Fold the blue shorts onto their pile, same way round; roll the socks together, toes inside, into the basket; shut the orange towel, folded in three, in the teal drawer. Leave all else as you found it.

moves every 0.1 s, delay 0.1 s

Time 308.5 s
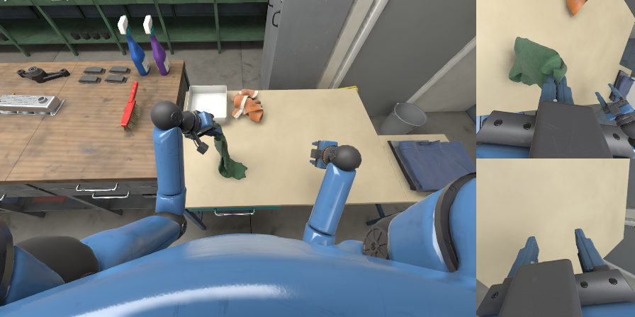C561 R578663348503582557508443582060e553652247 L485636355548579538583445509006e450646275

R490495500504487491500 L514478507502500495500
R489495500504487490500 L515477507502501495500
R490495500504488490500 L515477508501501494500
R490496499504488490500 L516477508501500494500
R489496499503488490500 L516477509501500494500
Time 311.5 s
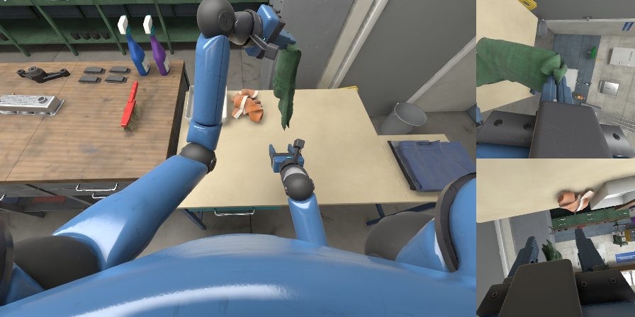C561 R541651346497550587400500497060e561647222 L538574381580543542547412501005e474613313

hold
hold
hold
hold
hold
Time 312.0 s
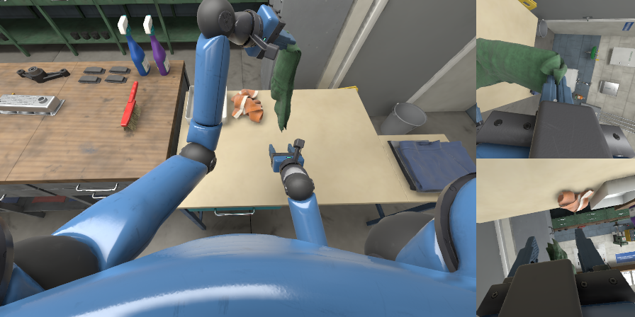C561 R541651347497550586400499497060e561647222 L538574381580543542547412501005e474613313

hold
hold
hold
hold
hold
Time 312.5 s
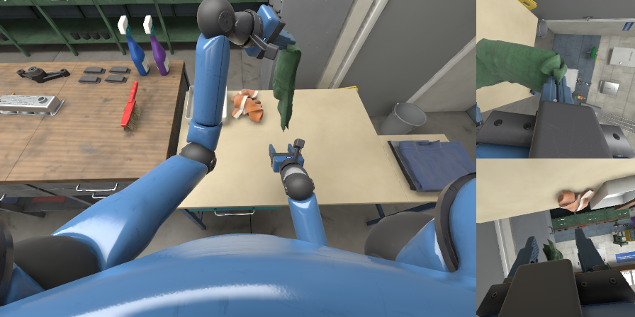C561 R541651347497550586400499497060e561647222 L538574381580543542547412501005e474613313

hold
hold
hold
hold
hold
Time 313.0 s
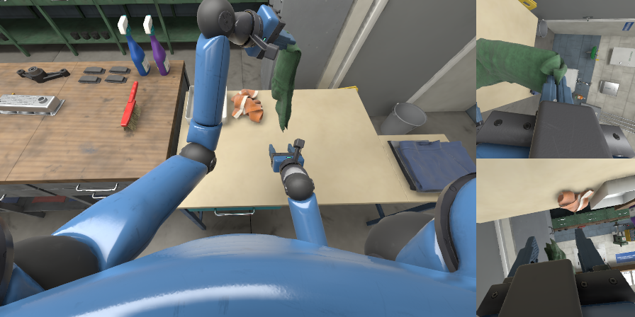C561 R541651347497550586400499497060e561647222 L538574381580543542547412501005e474613313

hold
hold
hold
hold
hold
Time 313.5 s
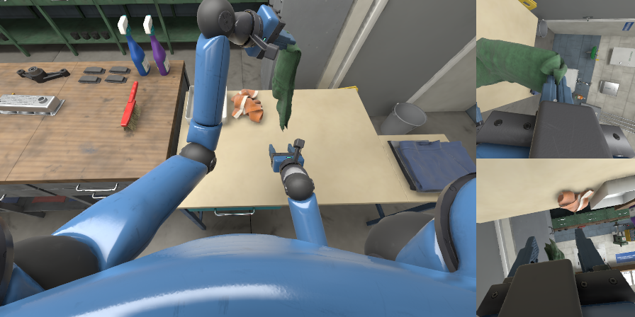C561 R541651347497550586400499497060e561647222 L538574381580543542547412501005e474613313

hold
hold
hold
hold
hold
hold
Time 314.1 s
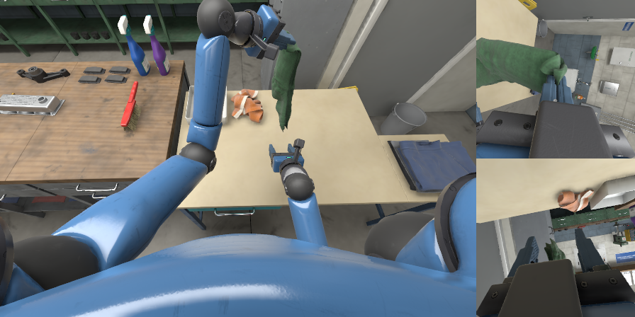C561 R541651347497550586400499497060e561647222 L538574381580543542547412501005e474613313

R500499501501500500500
R501497504502500501500
R502494506503501501500
R502492508505501501500
R503491509506501502500
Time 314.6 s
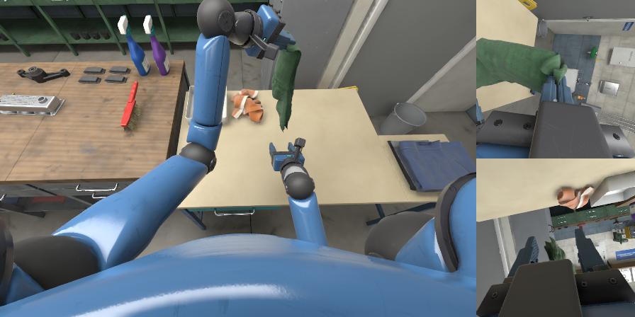C561 R542650348497548588400498498060e560647223 L538574381580543542547412501005e474613313

R504490510506501503500
R504490511506501503500
R503490511507501502500
R503490511507501502500
R503490510506501502500
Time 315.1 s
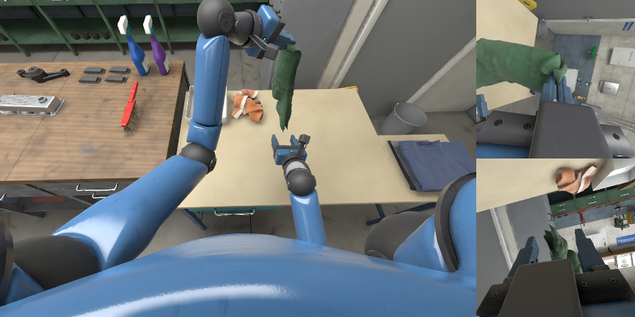C561 R543645354497537593400494499060e559648225 L538574381580543542547412501005e474613313

R503490509506501502500
R503492508505501502500
R502494506504500502500
R501496504503500501500
R500497502
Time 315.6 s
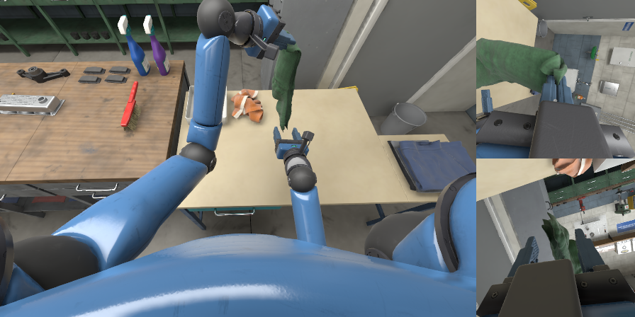C561 R545640359497527596400490500060e557649227 L538574381580543542547412501005e474613313

hold
R500499500
hold
R500500500
R500501502
R501501505501500500500
R501502508
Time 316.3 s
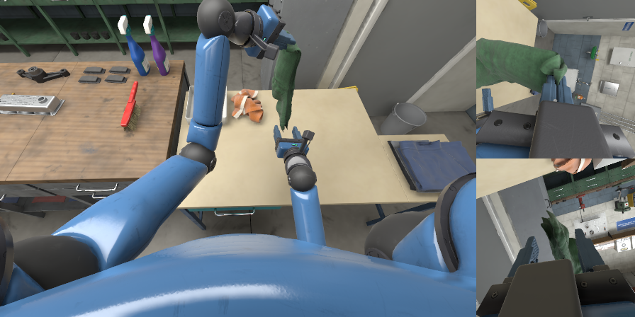C561 R545640360497526597400490500060e557649228 L538574381580543542547412501005e474613313

R501503511502500499500
R501503514503500499500
R501504515503500499500
R501504515502499499500
R501504516502499499500
